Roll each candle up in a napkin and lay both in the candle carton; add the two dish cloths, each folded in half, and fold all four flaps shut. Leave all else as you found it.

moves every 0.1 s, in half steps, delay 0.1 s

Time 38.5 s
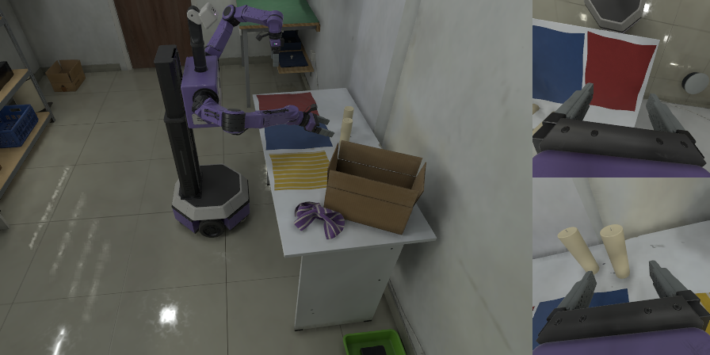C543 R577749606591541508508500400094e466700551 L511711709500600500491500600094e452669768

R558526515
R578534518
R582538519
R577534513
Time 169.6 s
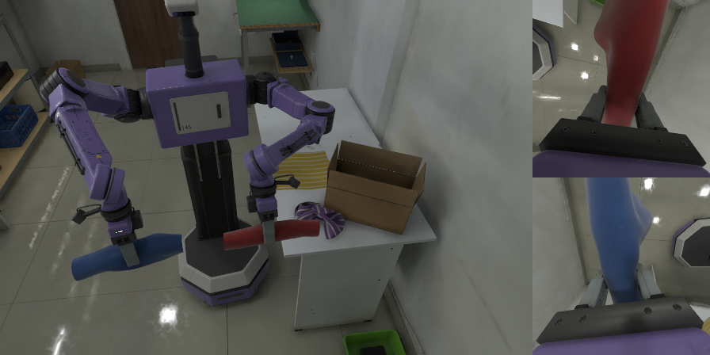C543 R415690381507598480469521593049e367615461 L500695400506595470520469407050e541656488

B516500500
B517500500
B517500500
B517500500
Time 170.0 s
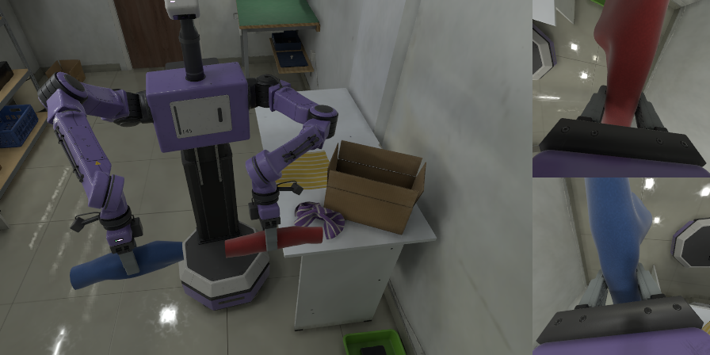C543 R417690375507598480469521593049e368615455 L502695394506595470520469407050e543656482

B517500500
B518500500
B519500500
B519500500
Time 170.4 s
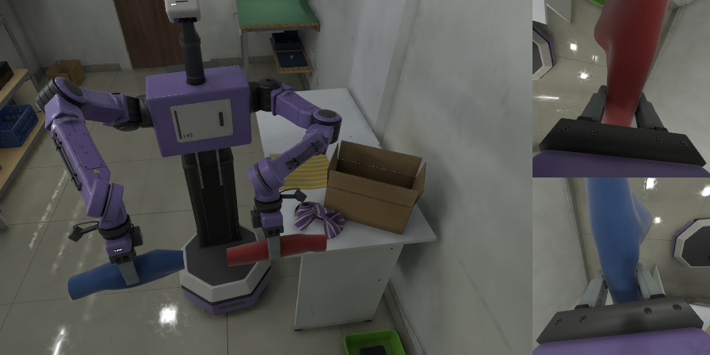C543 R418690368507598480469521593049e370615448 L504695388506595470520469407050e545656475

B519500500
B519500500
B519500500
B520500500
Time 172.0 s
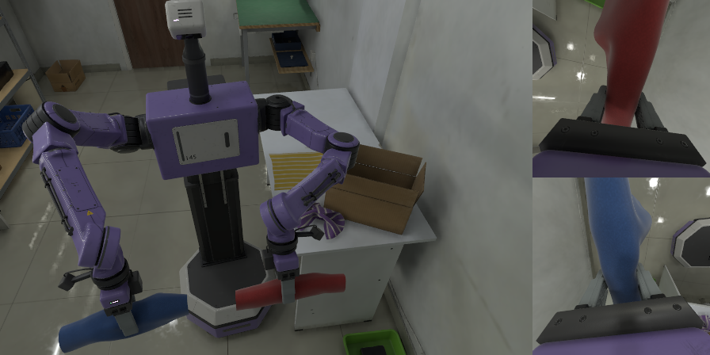C543 R426690338507598480469521593049e377615418 L511695358506595470520469407050e552656445

B518500500
B517500500
B517500500
B517500500
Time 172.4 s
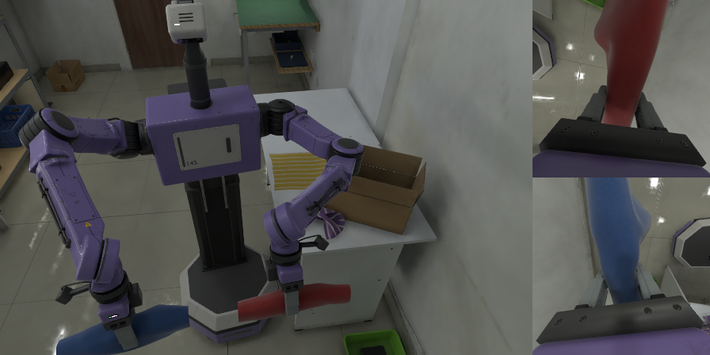C543 R428690331507598480469521593049e379615412 L513695351506595470520470407050e554656438

B517500500
B516500500
B515500500
B514500500
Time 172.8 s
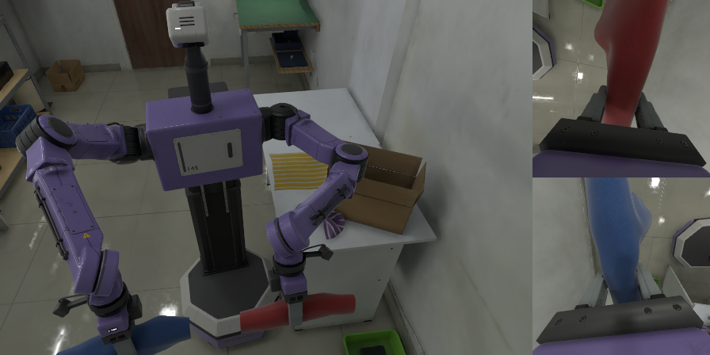C543 R429690325507598480469521593049e381615405 L515695345506595470520470407050e555656432

B514500500
B513500500
B513500500
B512500500
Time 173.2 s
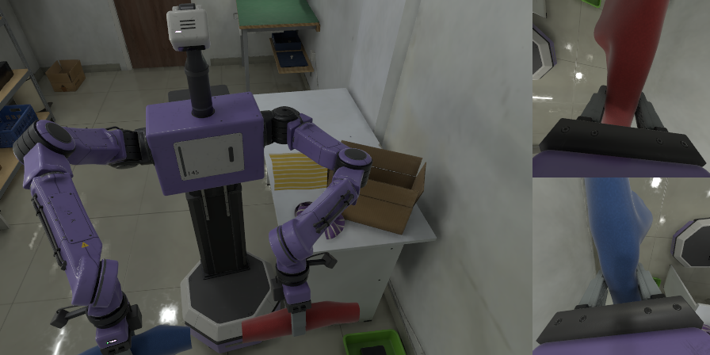C543 R430690320507598480469521593049e382615400 L516695339506595470520469407050e557656427

B512500500
B511500500
B510500500
B509500500
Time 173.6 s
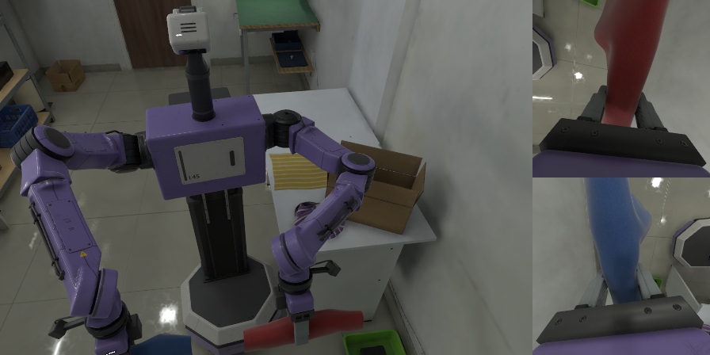C543 R432690315507598480469521593049e383615395 L517695335506595470520470407050e558656422

B508500500
B508500500
B507500500
B507500500
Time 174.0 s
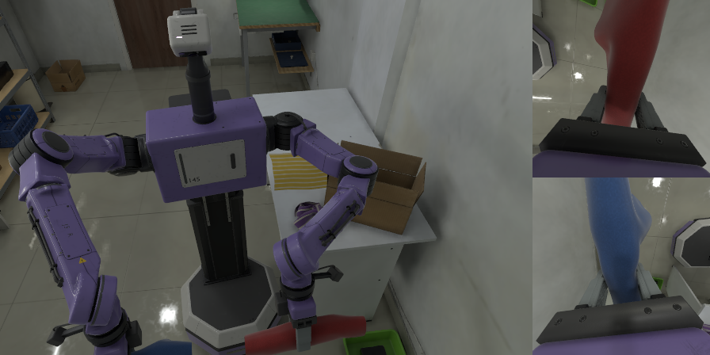C543 R432690312507598480469521593049e384615392 L518695332506595470520469407050e559656419

B505500500
B505500499
B504500499
hold
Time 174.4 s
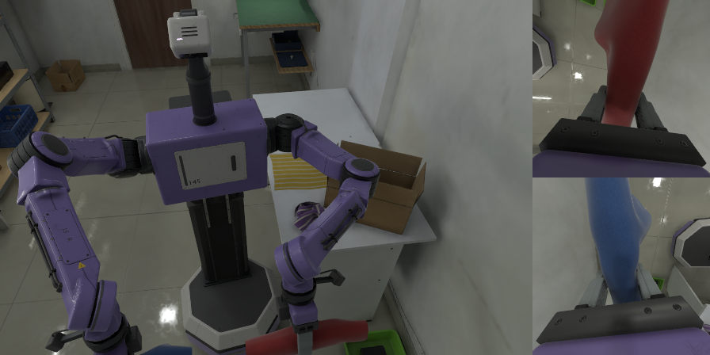C543 R433690310507598480469521593049e385615390 L518695330506595470520470407050e559656417

B502500500
hold
hold
B500500502
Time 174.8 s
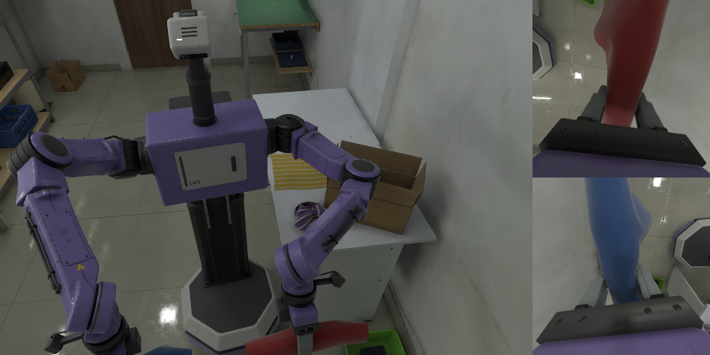C543 R433690309507598480469521593049e385615389 L518695329506595470520469407050e559656415

B500500505
B500500509
B500500511
B500500513
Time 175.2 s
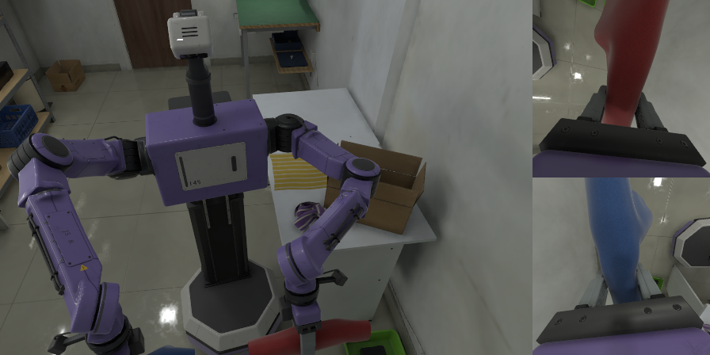C543 R435690309507598480468521592049e386615388 L520695330507595470521469407050e560656417

B500500515
B500500517
B500500518
B500500518
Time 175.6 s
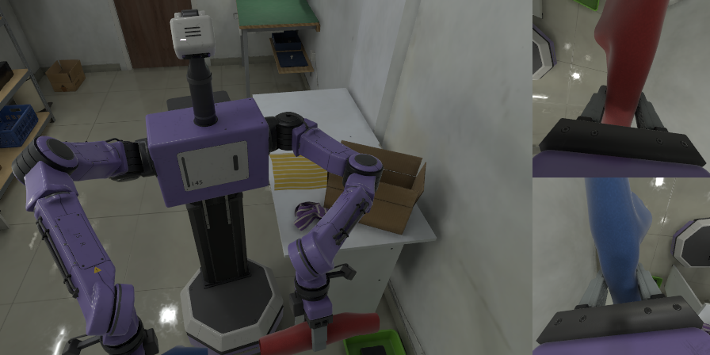C543 R442690309508598481464521591049e389615386 L526695333508595470525469408050e562656421

B500500519
B500500518
B500500517
B500500516
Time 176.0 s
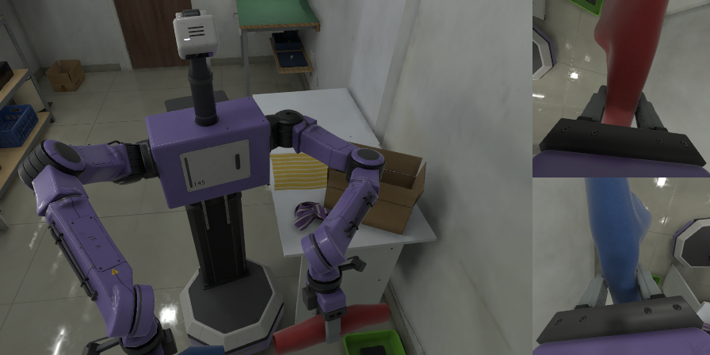C543 R451690308509598481459521589049e394615382 L534695337509595471530469410050e565656427

B500500514
B500500512
B500500509
B500500507
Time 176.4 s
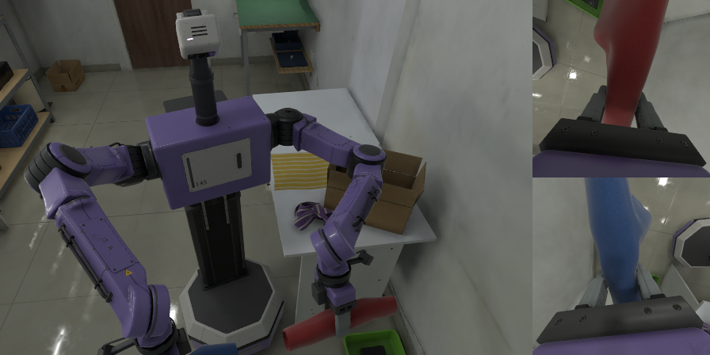C543 R457690308510598481456521587049e398615380 L539695340510595471533469411050e567656431

hold
B500500502
B500500503
B500500505
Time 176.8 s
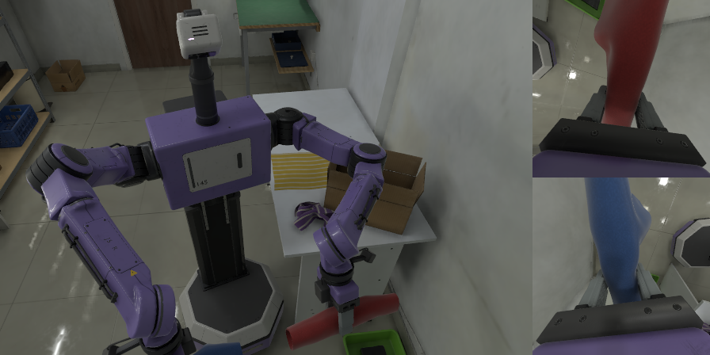C543 R459690308510598481455521587049e399615379 L540695341511595471534469411050e568656432

B500500508
B500500510
B500500513
B500500515
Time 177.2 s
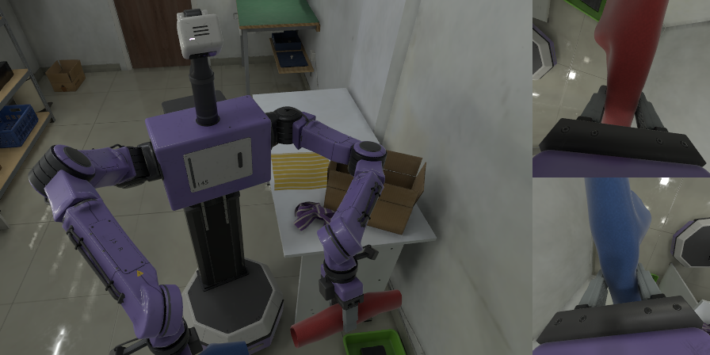C543 R462690309510598482453521586049e401615378 L543695343511595472536469412050e568656435

B500500517
B500500518
B500500518
B500500518
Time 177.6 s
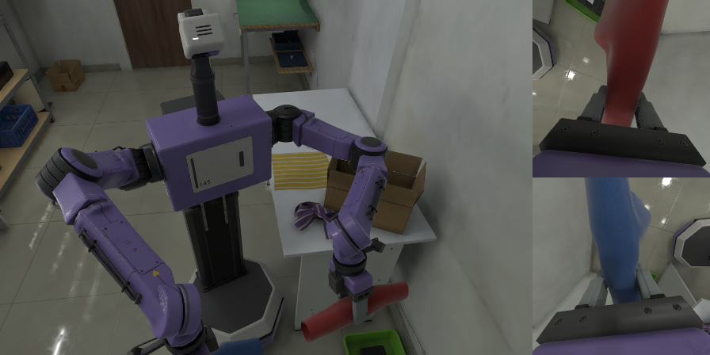C543 R470690309511598482449521583049e405615376 L549695347513595472540469414050e570656440

B500500518
B500500518
B500500517
B500500515
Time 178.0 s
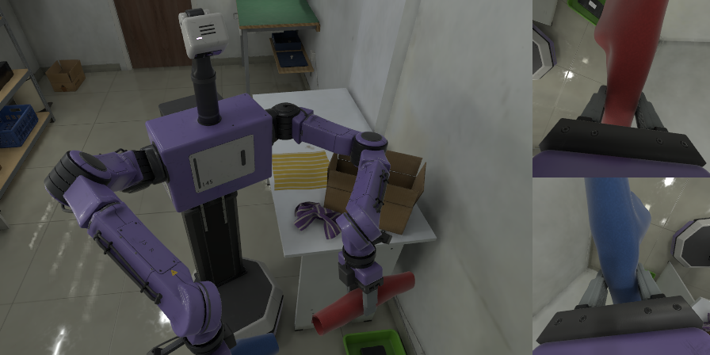C543 R478690310512598483445521581049e410615374 L556695352514595473544469416050e572656446

B500500512
B500500510
B500500508
B500500505
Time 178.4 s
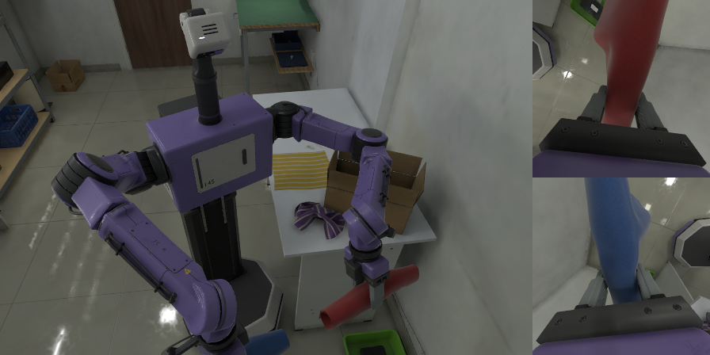C543 R484690311512598483442521579049e414615373 L560695356515595473547469417050e573656450

B500500502
B500500502
B500500504
B500500507
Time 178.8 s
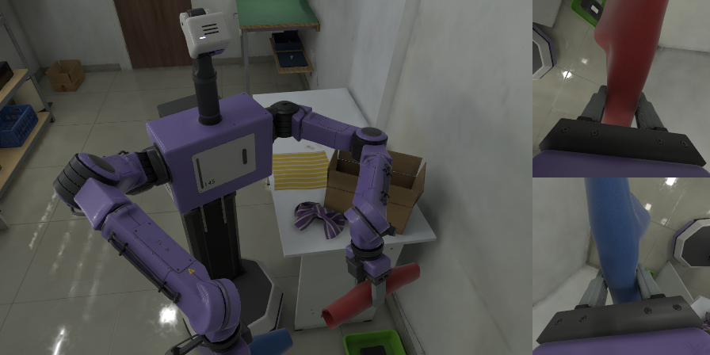C543 R485690311513598483442521578049e415615372 L561695356515595473548469418050e573656451

B500500509
B500500512
B500500514
B500500516
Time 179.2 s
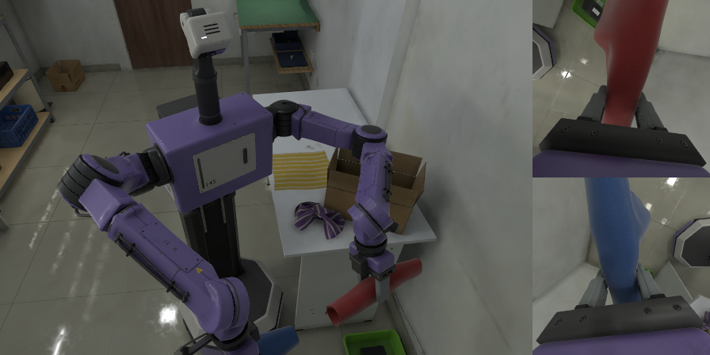C543 R490690312513598484440521577049e417615371 L564695359516595474550469419050e574656454

B500500517
B500500518
B500500518
B500500518
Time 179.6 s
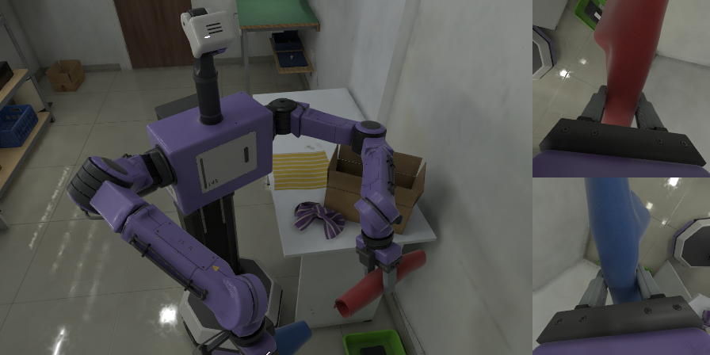C543 R497690314514598484436521574049e422615370 L569695365517595475554469422050e574656460

B500500518
B500500517
B500500516
B500500514
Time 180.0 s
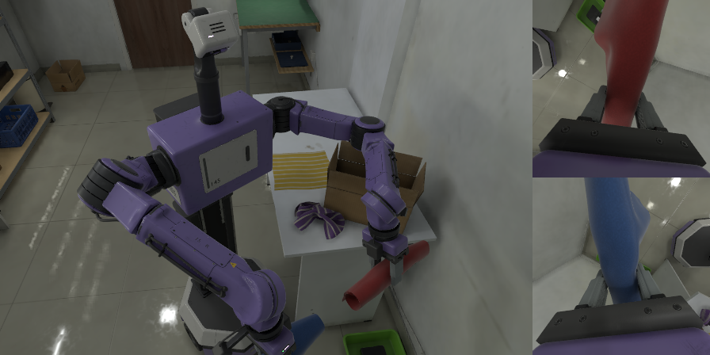C543 R505690317515598485432521571049e428615368 L575695371518595475558469424050e575656466

B500500512
B500500509
B500500506
hold
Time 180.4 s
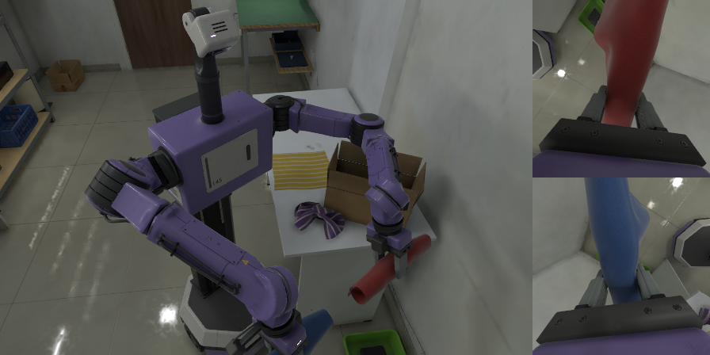C543 R510690318515598485430521569049e431615368 L578695374519595476560469426050e575656470

B500500502
B500500503
B500500505
B500500508
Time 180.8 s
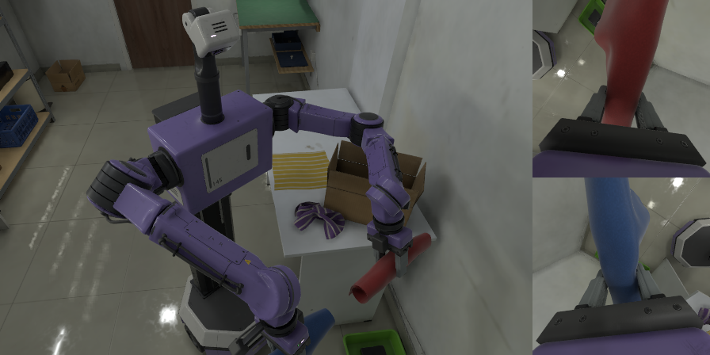C543 R511690319515598486430521568049e432615367 L578695375519595476561469426050e575656471

B500500510
B500500513
B500500515
B500500517
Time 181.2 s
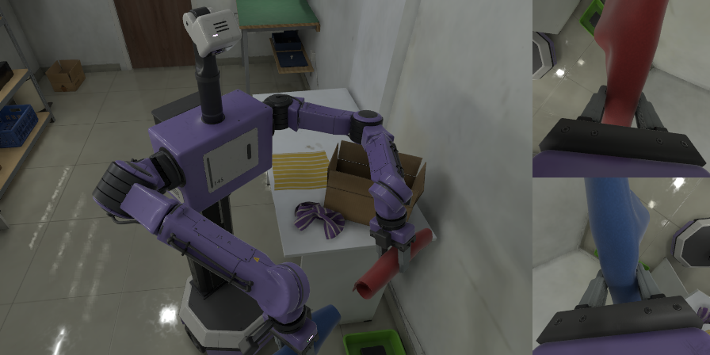C543 R516690321516598486428521566049e435615367 L581695379520595477563469428050e575656474

B500500518
B500500518
B500500518
B500500518
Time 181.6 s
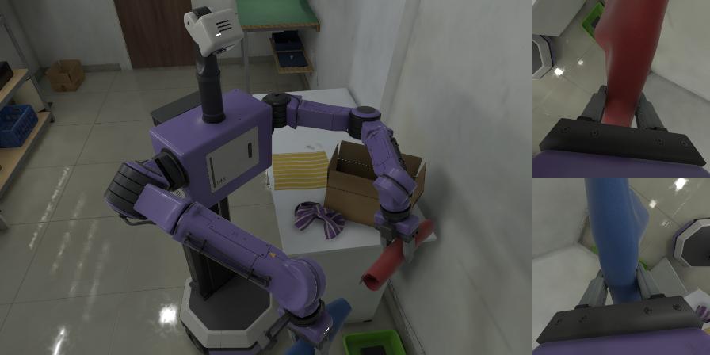C543 R524690324516598487425521562049e440615366 L586695385521595478566469431050e575656480

B500500518
B500500517
B500500514
B500500512
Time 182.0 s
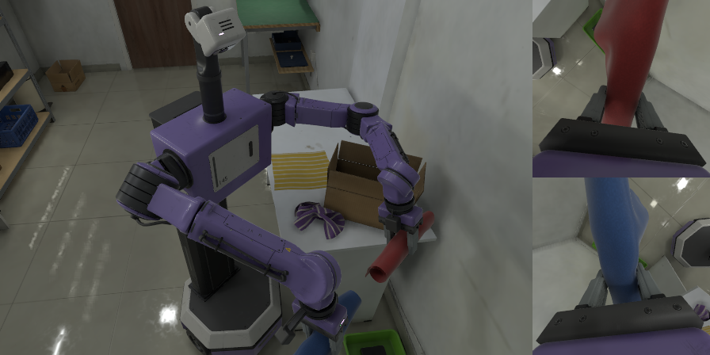C543 R531690328517598488422521559049e446615366 L590695392522595479569469435050e575656486

B500500510
B500500508
B500500505
hold
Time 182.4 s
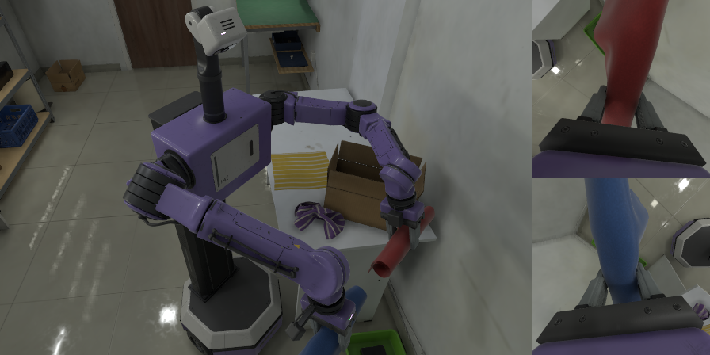C543 R535690330517598488420521557049e449615366 L592695396523595479571469437050e575656490

B500500502
B500500504
B500500507
B500500510
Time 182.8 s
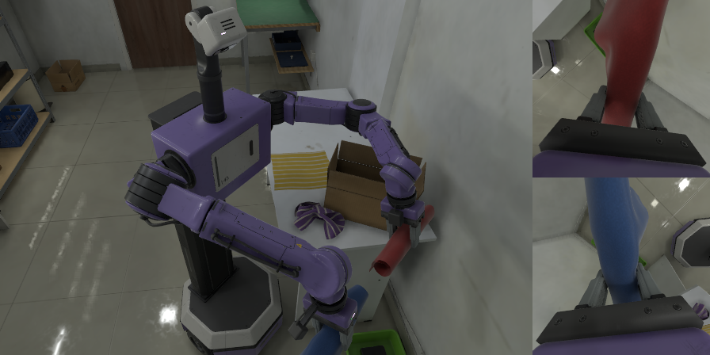C543 R536690330517598488420521556049e450615366 L593695397523595480572469437050e575656490

B500500512
B500500514
B500500516
B500500517
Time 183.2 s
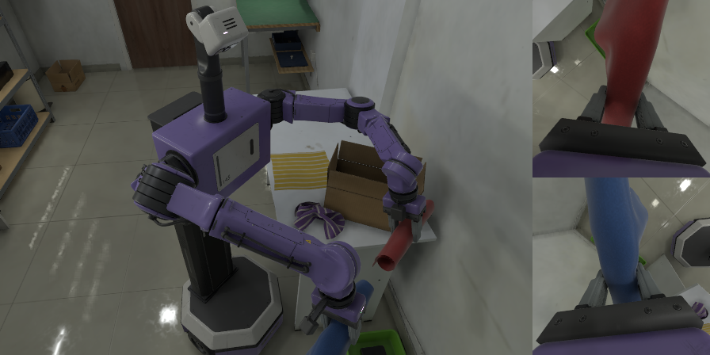C543 R541690333518598489418521553049e453615366 L596695402523595480574469440050e574656494

B500500518
B500500518
B500500519
B500500518
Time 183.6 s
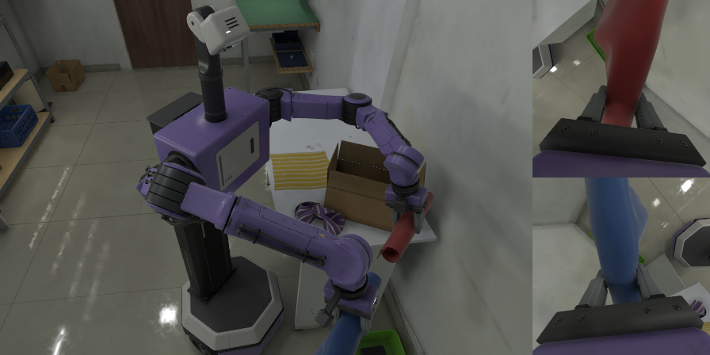C543 R548690338518598490415521549049e459615366 L599695409524595482577469443050e573656500

B500500517
B500500515
B500500513
B500500511
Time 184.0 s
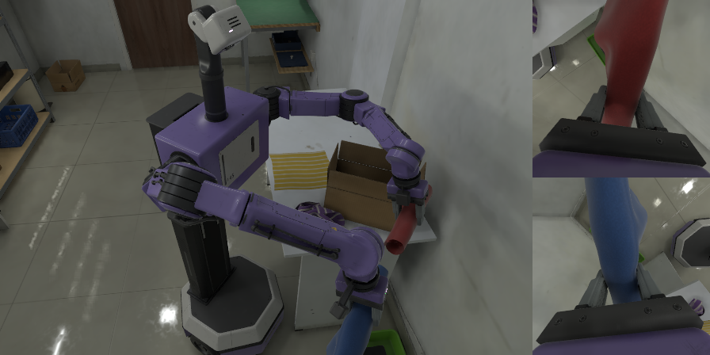C543 R554690342519598490413521545049e464615366 L602695415525595483579469447050e572656506

B500500509
B500500506
hold
B500500501
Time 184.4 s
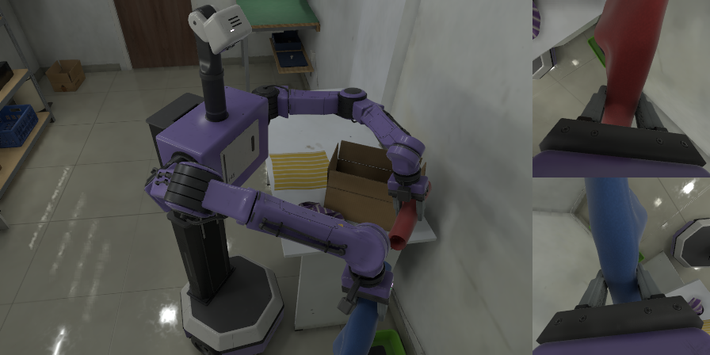C543 R557690345519598491412521543049e467615366 L603695419525595483580469449050e571656509

B500500503
B500500506
B500500509
B500500511
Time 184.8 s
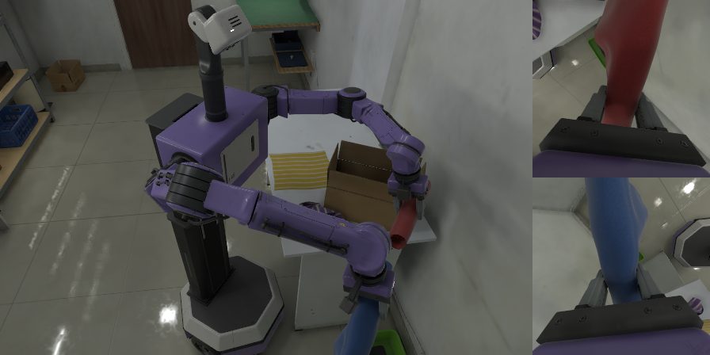C543 R558690345519598491412521542049e467615366 L604695420526595484581469449050e571656510

B500500514
B500500516
B500500517
B500500517
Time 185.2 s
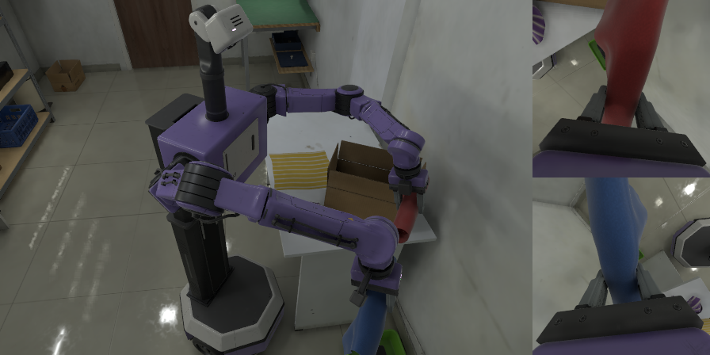C543 R563690350519598492410521539049e471615367 L606695426526595485583469453050e569656514

B500500518
B500500519
B500500519
B500500517
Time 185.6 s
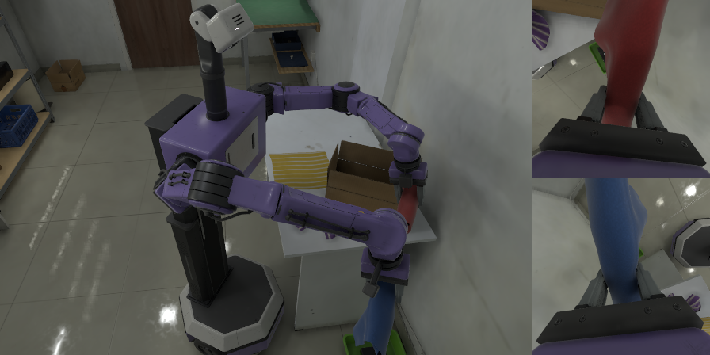C543 R569690355520598493408521534049e477615368 L608695434527595486585469457050e568656520

B500500516
B500500514
B500500513
B500500510
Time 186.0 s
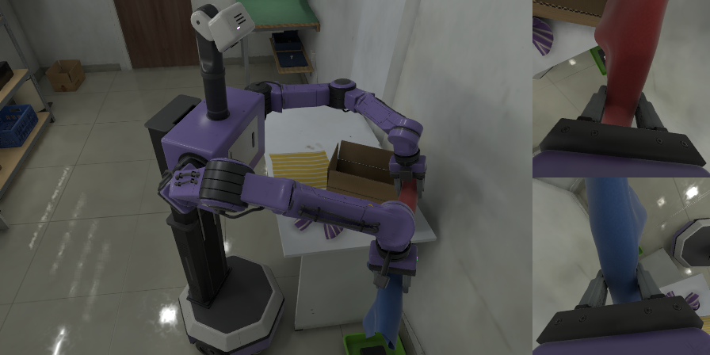C543 R574690361520598494407521530049e482615369 L610695441528595487587469461050e565656525

B500500508
hold
B500500502
B500500502
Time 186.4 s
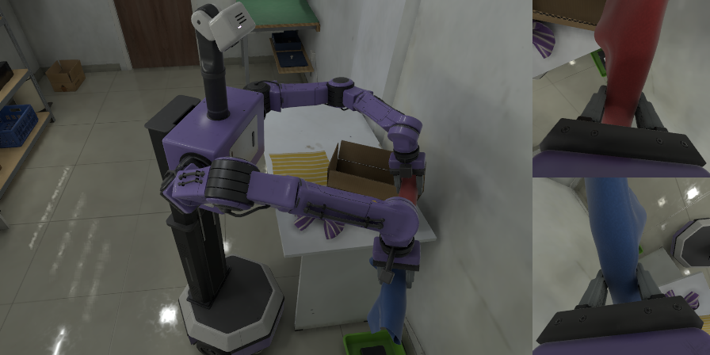C543 R577690363520598494406521529049e484615370 L611695444528595488587469462050e564656527

B500500504
B500500507
B500500510
B500500512
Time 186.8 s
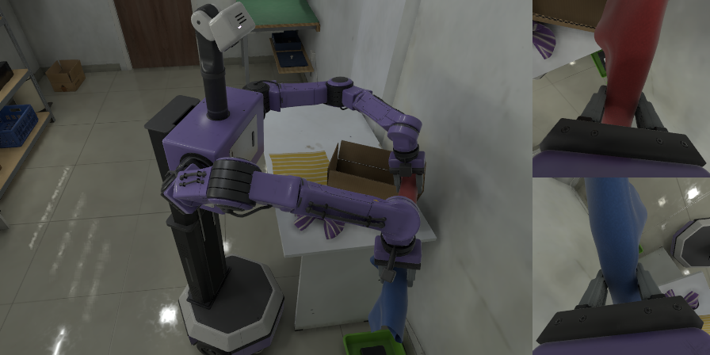C543 R578690364520598494406521527049e485615370 L611695446528595488588469463050e564656528

B500500514
B500500516
B500500517
B500500518
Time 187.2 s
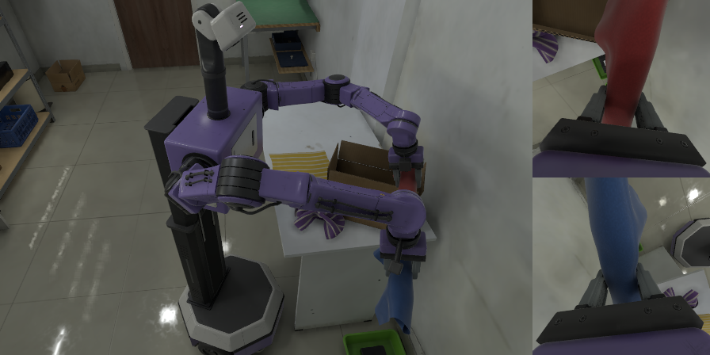C543 R582690369520598495405521524049e489615372 L612695452529595489589469467050e562656533

B500500518
B500500519
B500500518
B500500517
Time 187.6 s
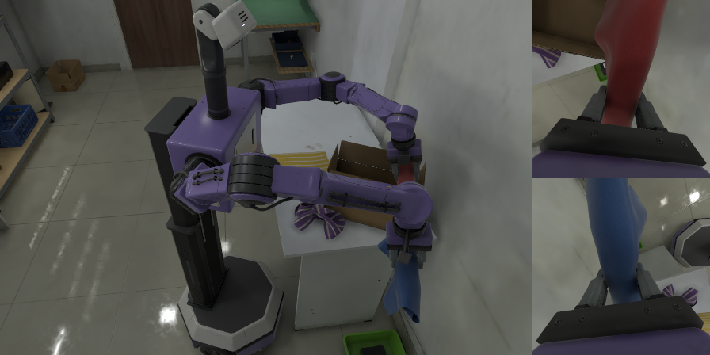C543 R588690376521598496404521519049e494615374 L613695460529595490591469471050e559656538

B500500515
B500500513
B500500511
B500500509
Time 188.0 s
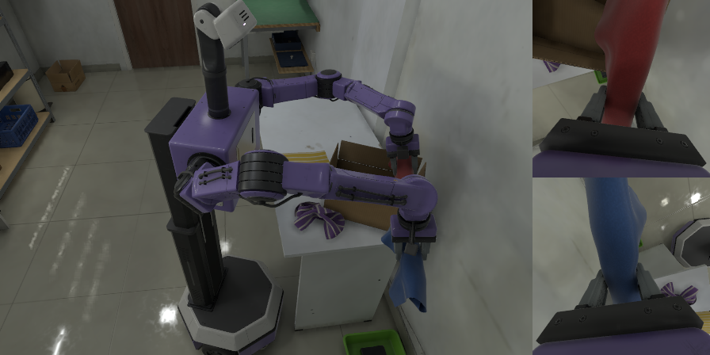C543 R592690382521598497403521515049e499615375 L614695467529595492592469475050e556656543

B500500506
hold
B500500503
B500500506
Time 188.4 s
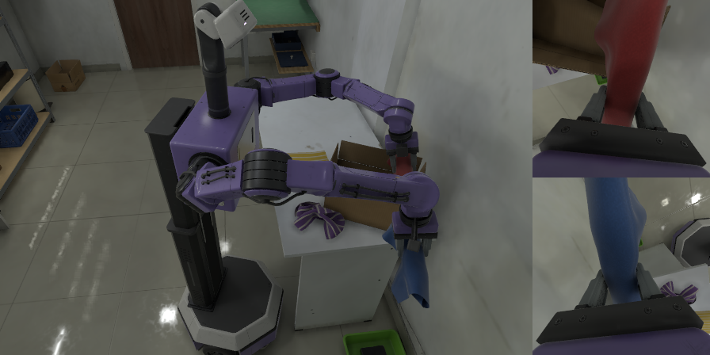C543 R593690384521598497403521513049e500615376 L614695469529595492592469476050e555656544

B500500511
B500500514
B500500513
B500500509
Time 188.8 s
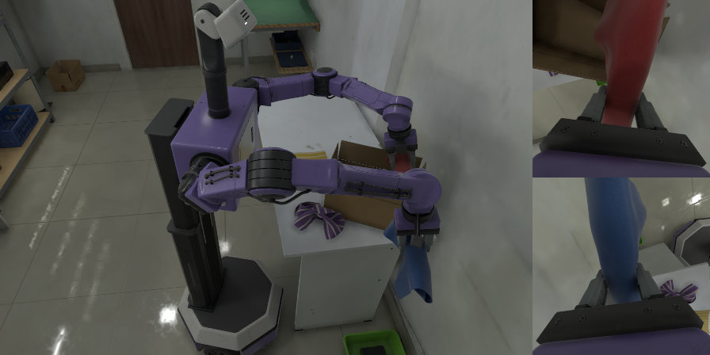C543 R596690388521598498403521511049e503615377 L614695474530595493593469479050e553656547

hold
hold
hold
hold
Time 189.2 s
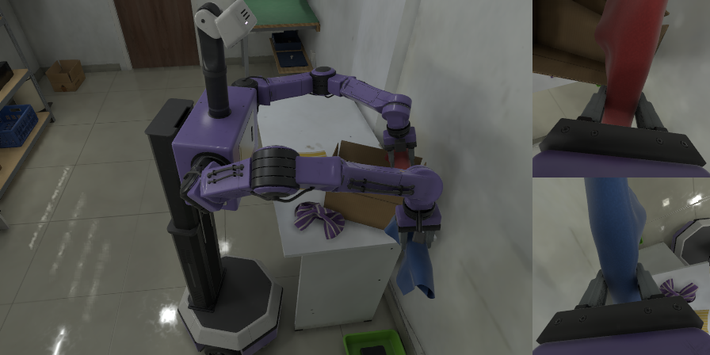C543 R597690390521598498403521509049e505615378 L614695476530595493593469480050e552656549

hold
hold
hold
hold
L492498506502514500500
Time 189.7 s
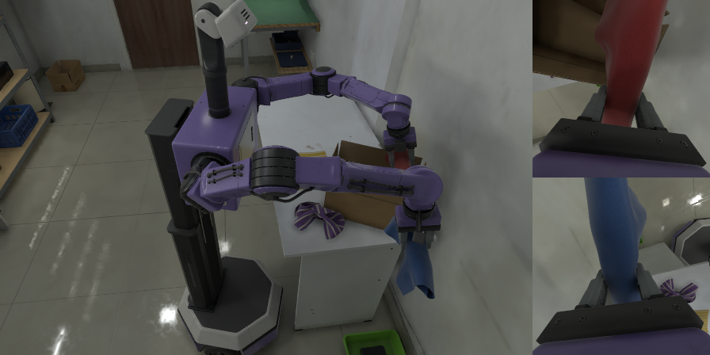C543 R597690390521598498403521510049e504615378 L614695476530595493593469480050e552656548

L488498516505530503500
L484498523507542504500
L484498525509548504500
L482498525509548504500
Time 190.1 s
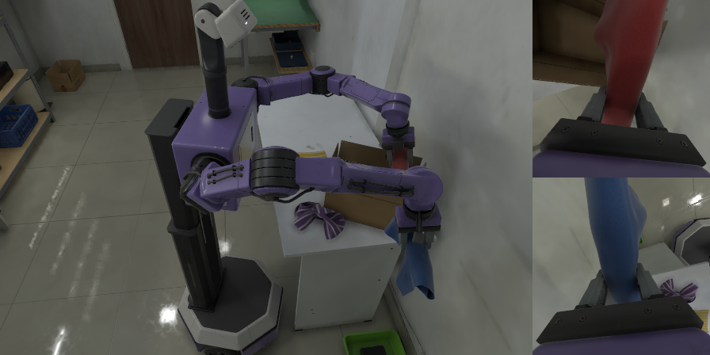C543 R596690389521598498403521510049e504615378 L613695477528596492591471469050e551655551

L482498525509548504500
L480498524509548504500
L482498525509548504500
L482498525509548506500
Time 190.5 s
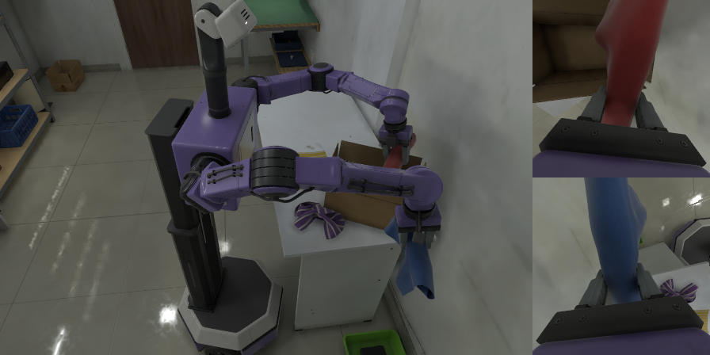C543 R596690389521598498403521510049e504615378 L610695481523597490580475445050e550654555

L482498527509548506500
L484498527507548506500
L482498527507548504500
L484498527507548504500
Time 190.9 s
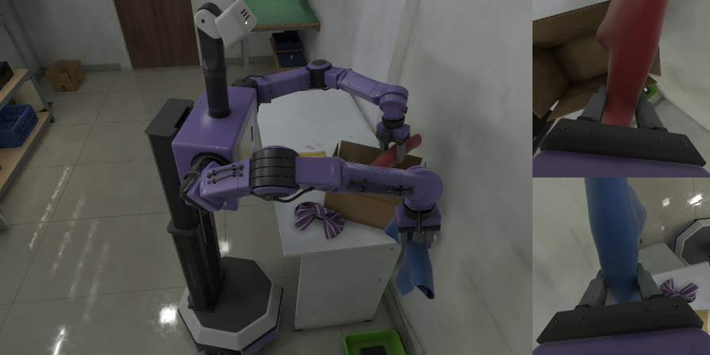C543 R596690389521598498403521510049e504615378 L608695485518598489563481425050e549653558

L482498527509548504500
L482498527509548504500
L482498527509548504500
L482496525509548504500
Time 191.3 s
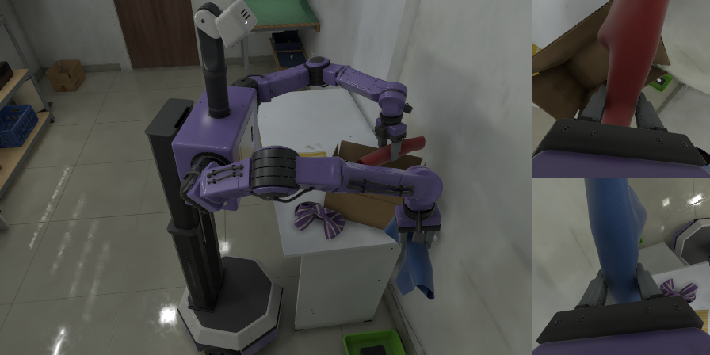C543 R596690390521598498403521510049e504615378 L605695489513599490542485410050e548652561

L484498527509548506500
L484498527509548506500
L484498527509548506500
L484498527509548504500
